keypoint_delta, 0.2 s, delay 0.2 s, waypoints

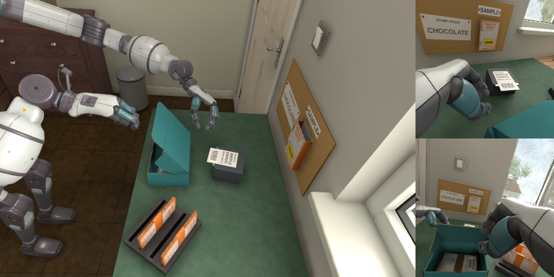R -217 562 610, 49 83 25, 86 -42 -30, 18, tips 21 39 153, 30 77 155, 6 77 154. L 28 715 775, -5 78 -62, -99 4 13, 17, tips 21 -39 153, 30 -77 154, 6 -77 154. Base. Camera 1570, 5 71 70, 100 -7 0

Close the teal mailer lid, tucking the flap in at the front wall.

R540472544474517465486515479t500500500i500501500m500499499 L506532434483505515473507509t499500500i501500500m500501499 B500501500
